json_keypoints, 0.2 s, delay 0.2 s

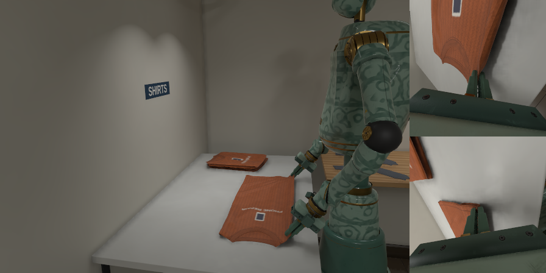R 254 -330 29, 64 0 -77, -77 -1 -64, 4. L 256 309 29, 63 -2 -77, -77 0 -63, 4. Base. Camera 227 1394 623, 28 -94 -21, -96 -28 -5
{"right": {"points": [177.8, -329.5, 121.6, 263.3, -329.7, 36.6, 245.0, -329.9, 21.5]}, "left": {"points": [179.9, 310.7, 121.2, 246.7, 308.6, 20.9, 265.4, 308.7, 36.2]}, "base": [0.0, 0.0, 0.000]}

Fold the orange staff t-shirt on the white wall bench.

{"right": {"points": [176.0, -329.8, 120.9, 260.6, -330.1, 35.2, 244.5, -330.2, 21.8]}, "left": {"points": [178.2, 309.7, 120.2, 247.0, 308.6, 21.3, 263.0, 308.8, 34.6]}, "base": [-0.1, -0.2, -0.001]}
